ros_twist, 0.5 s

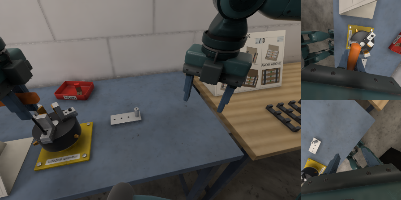R 347 -183 225, 1 -1 -100, -63 -78 0, 70. L 385 218 223, 0 -1 -100, 100 -6 0, 18. Base. Head -10 41. Camera 112 -14 456, 74 -13 -66, -17 -99 0

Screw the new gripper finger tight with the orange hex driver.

right_twist: {linear: {x: 0.000, y: 0.000, z: 0.000}, angular: {x: 0.00, y: 0.00, z: 0.00}}
right_gripper: {position: 0.070}
left_twist: {linear: {x: -0.004, y: 0.005, z: -0.002}, angular: {x: -0.01, y: -0.01, z: -2.04}}
left_gripper: {position: 0.000}
cmd_vel: {linear: {x: 0.000, y: 0.000}, angular: {z: 0.000}}
head: {pan: 0.00, tilt: 0.00}
